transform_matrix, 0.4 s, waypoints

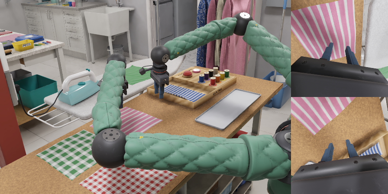R 752 -4 98, 13 -7 -99, 87 -47 15, 40. L 851 182 98, 13 -7 -99, 87 -47 15, 40. Base. Camera -46 1071 706, 58 -70 -42, -79 -61 -5
right matrix: 0.470 0.873 0.130 0.752 0.882 -0.465 -0.070 -0.004 -0.001 0.147 -0.989 0.098; gripper: 0.040
left matrix: 0.474 0.870 0.134 0.851 0.881 -0.469 -0.071 0.182 0.001 0.152 -0.988 0.098; gripper: 0.040
base: 0.000 0.000 0.000

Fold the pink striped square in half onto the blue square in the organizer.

right matrix: 0.087 0.996 0.011 0.805 0.996 -0.087 0.000 0.068 0.001 0.011 -1.000 0.071
left matrix: 0.086 0.996 0.011 0.823 0.996 -0.086 -0.003 0.279 -0.002 0.011 -1.000 0.071
